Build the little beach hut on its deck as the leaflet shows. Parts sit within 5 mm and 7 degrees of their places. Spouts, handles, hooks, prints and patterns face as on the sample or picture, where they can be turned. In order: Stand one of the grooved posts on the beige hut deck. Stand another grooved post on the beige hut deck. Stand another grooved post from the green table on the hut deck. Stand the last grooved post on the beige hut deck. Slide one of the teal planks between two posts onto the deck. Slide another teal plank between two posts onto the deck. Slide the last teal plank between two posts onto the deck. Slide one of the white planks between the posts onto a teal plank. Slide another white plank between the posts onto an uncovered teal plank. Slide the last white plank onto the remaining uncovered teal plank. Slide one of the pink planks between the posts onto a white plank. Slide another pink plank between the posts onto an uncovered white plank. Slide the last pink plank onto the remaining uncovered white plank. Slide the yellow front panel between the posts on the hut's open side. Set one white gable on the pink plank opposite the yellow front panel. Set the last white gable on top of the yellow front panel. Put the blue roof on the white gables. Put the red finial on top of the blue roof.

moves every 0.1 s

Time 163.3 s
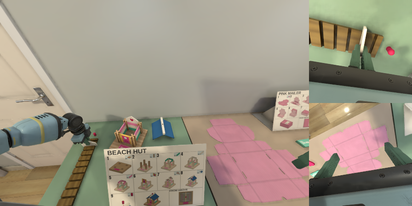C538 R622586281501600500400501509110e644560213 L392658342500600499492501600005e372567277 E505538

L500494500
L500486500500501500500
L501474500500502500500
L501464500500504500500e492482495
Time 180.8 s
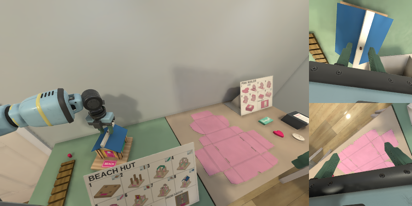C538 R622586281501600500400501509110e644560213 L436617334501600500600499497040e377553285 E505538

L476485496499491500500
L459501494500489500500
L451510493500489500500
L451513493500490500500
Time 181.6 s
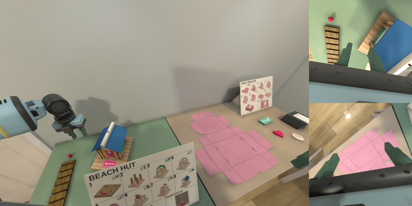C538 R622587281501600500400501509110e644561213 L399622329501600499596499529040e361553263 E505538

L451514493500490500500
L452515494500489500500
L454519493500489500500
L459525494500488500500
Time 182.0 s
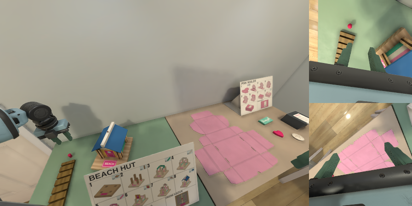C538 R622587281501600500400501509110e644561213 L378629326502600499590499544040e358554254 E505538

L471536496500488501500
L484544498500489501500
L494543500500491500500
L499536501500492500500e505508511
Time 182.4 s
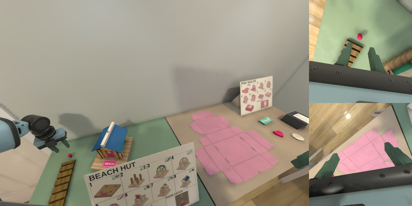C538 R622587281501600500400501509110e645561213 L370646325502600499581499558040e359558256 E505538

L501525500500495500500e504504509
L501514500
L500506500
L500502499500500500500
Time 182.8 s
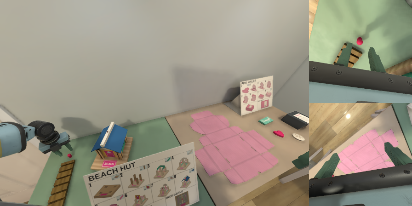C538 R622586281501600500400501509110e644560213 L370653325502600499579499562040e360560259 E505538

hold
hold
L500505500500500501500
L500512500
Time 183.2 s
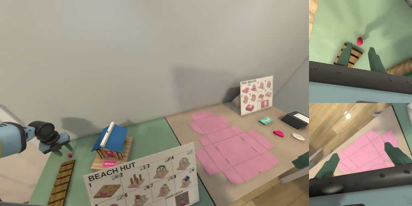C538 R622586281501600500400501509110e644560213 L370654324501600499579499562040e360560259 E505538

L500520500500501501500
L499524499
L500521500
L500514500
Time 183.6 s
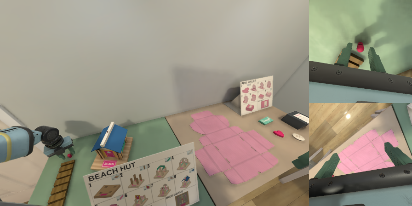C538 R622586281501600500400501509110e644560213 L370663324500600499579500561040e362564262 E505538

L500507500
hold
L500500500
L500500500501500500460
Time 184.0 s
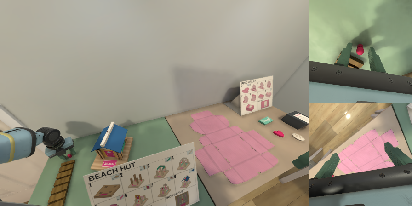C538 R622586281501600500400501509110e644560213 L370665324500600499579500561040e363564263 E505538

hold
hold
hold
hold
hold
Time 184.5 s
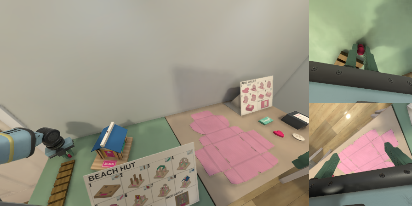C538 R622586281501600500400501509110e644560213 L370665324500600500579500561017e363564262 E505538

L500495500
L501488500
L503477500500501500500
L509469501499502500500
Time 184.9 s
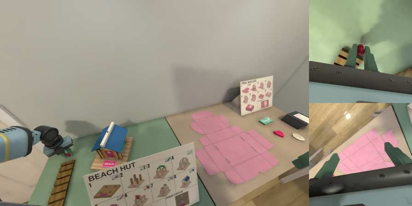C538 R622586281501600500400501509110e645560213 L370660324500600500580500560017e361562260 E505538

L521467503499502500500
L534468505500502500500
L540468507500503500500
L541468507499503500500e504491510
